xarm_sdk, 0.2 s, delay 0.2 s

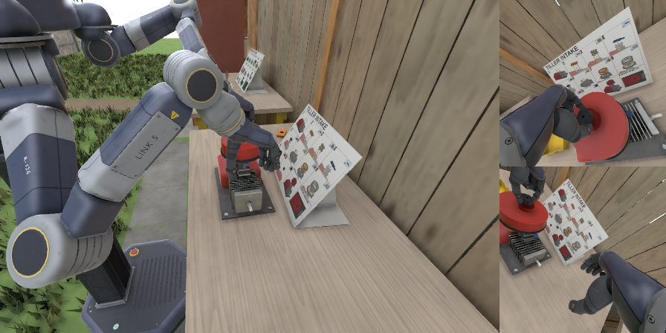R 466 -290 324, 0 0 -100, 91 42 0, 68, tips 15 5 124, 21 88 125, 4 88 125, -13 89 121, -28 91 109. L 505 10 281, 0 -1 -100, -98 -19 1, 16, tips 15 -25 124, 16 -68 125, 7 -43 67, -9 -40 60, -21 -39 55. Base. Camera 380 -688 606, 18 81 -56, 98 -21 1
right.set_servo_cartesian([466.4, -289.9, 324.4, -179.8, -0.1, 115.1])
right.set_gripper_position(600)
right.move_thumb(14.9, 5.3, 124.5)
right.move_index(20.9, 87.9, 125.3)
right.move_middle(4.0, 88.3, 125.1)
right.move_ring(-12.5, 89.0, 121.3)
right.move_little(-27.8, 90.7, 108.7)
left.set_servo_cartesian([504.9, 9.8, 280.9, 179.7, -0.3, -79.2])
left.set_gripper_position(138)
left.move_thumb(14.9, -25.2, 124.4)
left.move_index(15.8, -68.2, 125.0)
left.move_middle(6.7, -43.3, 67.0)
left.move_ring(-9.4, -40.3, 59.6)
left.move_little(-20.6, -39.3, 54.6)
base.move(0.0, 0.0, 0.0)

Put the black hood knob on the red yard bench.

right.set_servo_cartesian([466.5, -290.6, 323.9, -179.9, -0.1, 115.1])
right.move_thumb(14.9, 5.1, 124.2)
right.move_index(20.9, 87.5, 125.2)
right.move_middle(4.0, 88.2, 124.9)
right.move_ring(-12.6, 88.8, 121.3)
right.move_little(-27.8, 90.9, 109.1)
left.set_servo_cartesian([505.4, 9.6, 281.1, 180.2, -0.3, -25.0])
left.set_gripper_position(6)
left.move_thumb(16.5, -34.0, 122.2)
left.move_index(16.2, -60.2, 123.0)
left.move_middle(6.7, -43.3, 64.0)
left.move_ring(-10.4, -41.3, 56.6)
left.move_little(-20.8, -40.3, 51.9)
base.move(0.2, 0.0, 0.0)
